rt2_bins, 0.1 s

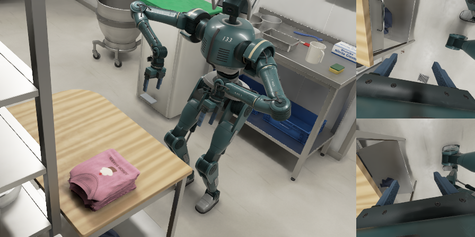R 325 -208 865, 15 0 -99, -99 0 -15, 85. L 310 179 870, 29 0 -96, -96 0 -29, 86. Base. Camera 1490 1016 1892, -62 -53 -58, -72 68 14

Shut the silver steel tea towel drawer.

1 128 128 128 128 128 128 57 128 128 128 128 128 128 56 128 128 128
